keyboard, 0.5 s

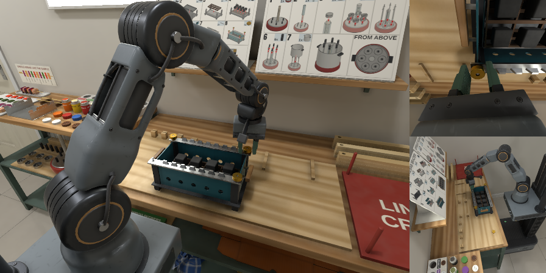R 128 413 603, 0 100 0, -99 0 17, 33. Base. Camera 560, -1 52 85, 100 3 0

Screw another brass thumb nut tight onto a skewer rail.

> f1 q59
